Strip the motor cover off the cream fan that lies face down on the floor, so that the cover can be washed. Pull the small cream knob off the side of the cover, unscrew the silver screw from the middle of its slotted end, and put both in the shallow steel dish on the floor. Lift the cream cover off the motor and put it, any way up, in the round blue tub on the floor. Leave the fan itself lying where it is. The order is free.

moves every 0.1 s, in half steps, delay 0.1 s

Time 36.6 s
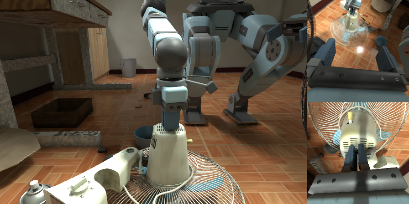C517 R509554361500600500540500408007e497470453 L600498403414542469465497594094e721467472

R499498498500390500500
R499498498500390500500
R501498497500390500500
R502498499500390500500
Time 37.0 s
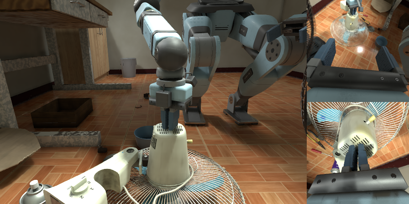C517 R508554361499600500595501468007e491467451 L600498403414542469465497594094e721467472

R502498499500390500500e471480484
R501498497500392500500
R502498499501392497500
R502498499501390497500
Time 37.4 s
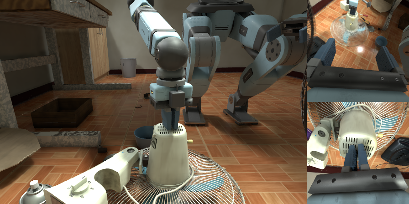C517 R508554361500600501587500549007e486463447 L600498403414542469465497594094e721467472

R504498498500390500500
R503498496500392500500
R504498498499392498500
R504498500499390498500
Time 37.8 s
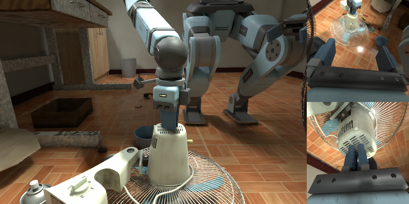C517 R508554361499600501522500597007e483459445 L599498403414542469465497594094e721467472

R504498498499390498500
R504498498500392500500
R504498500500392500500
R504498500502390499500
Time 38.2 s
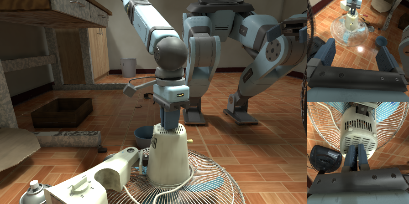C517 R508553361499600500443499582007e480456442 L600498403414542469465497594094e721467472

R504498500502390499500e489480483
R503498501501392497500
R503498501501392497500
R503498501500398500500
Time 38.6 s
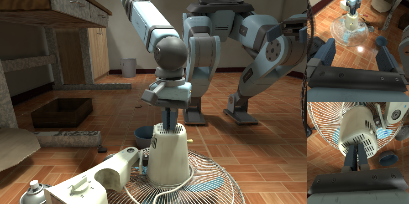C517 R508553361500600500401500513007e478452438 L600498403414542469465497594094e721467472

R501498502500436500500
R501498502
hold
hold
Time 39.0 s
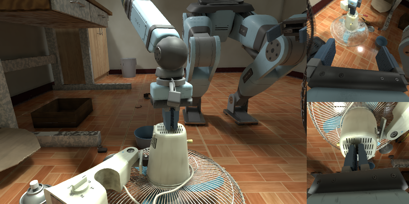C517 R508553361500600500401500484007e478451438 L600498403414542469465497594094e721467472

R501498502500546500510
R501498502500594500507
R501498502500610500500
R501498502500612500500e506510511
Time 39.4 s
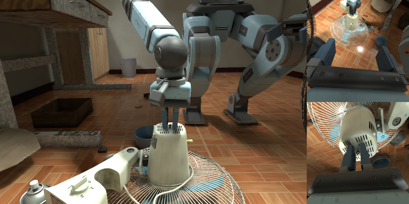C517 R509553361499600500408500538014e478453440 L600498403414542469465497594094e721467472

R500500500500610500500
R500500500500608500500
R498502501500608500500
R499500498500610500500
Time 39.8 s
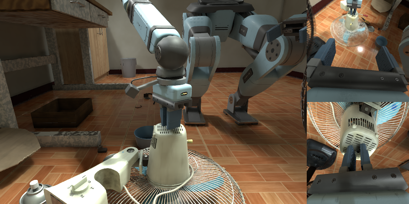C517 R508553361500600500466500594014e480456442 L600499403414542469465497594094e721467472

R500502500500610500500
R500500500500608500500
R500500500498608501500
R500500500498610501500
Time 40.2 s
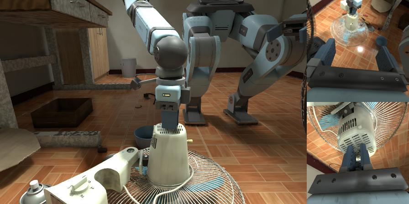C517 R508553361500600500548500588014e484460446 L600498403414542469465497594094e721467472

R501500502500608500500e513514511
R500500500500608500500
R499500498500608500500
R500502500500610500500
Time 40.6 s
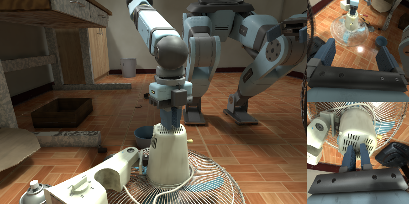C517 R508553361500600500597500524014e487464449 L600498403414542469465497594094e721467472

R500502500500608500500
R500500500500608500500
R501500502498608501500
R500500500499608503500e521514509
